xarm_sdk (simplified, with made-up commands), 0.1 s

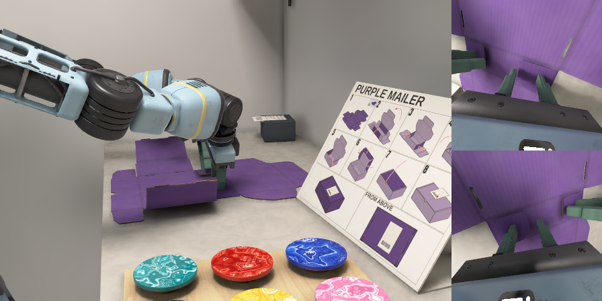R 581 -33 30, 3 37 -93, 9 92 37, 42. L 591 96 28, -3 -36 -93, 10 93 -37, 42. Base. Camera 242 -1061 397, 32 91 -26, 94 -34 -4
right.set_servo_cartesian([580.5, -32.5, 29.5, 158.3, 0.0, 174.6])
right.set_gripper_position(324)
left.set_servo_cartesian([591.0, 96.2, 27.9, -158.6, 0.3, 173.9])
left.set_gripper_position(322)
base.move(0.0, 0.0, 0.0)

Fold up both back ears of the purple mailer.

right.set_servo_cartesian([580.5, -31.6, 34.0, 159.3, -0.1, 174.6])
left.set_servo_cartesian([590.6, 96.5, 34.3, -159.8, -0.1, 173.9])
left.set_gripper_position(323)
